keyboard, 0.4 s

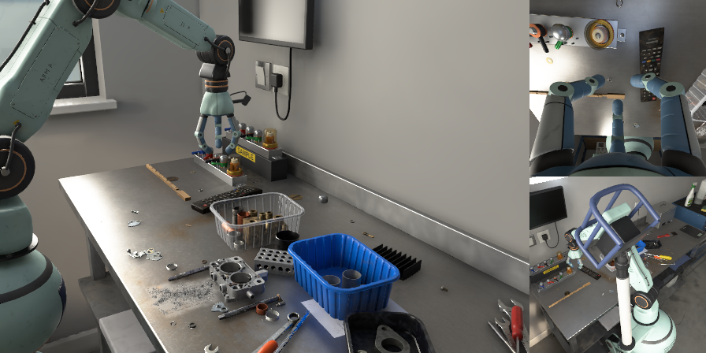R -120 365 1257, 1 100 1, 8 1 -100, 44, tips 0 -30 147, 26 15 146, -26 15 146. Base. Camera 488, 0 34 94, 100 -1 0

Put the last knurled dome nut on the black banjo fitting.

B 11 -51 0.0
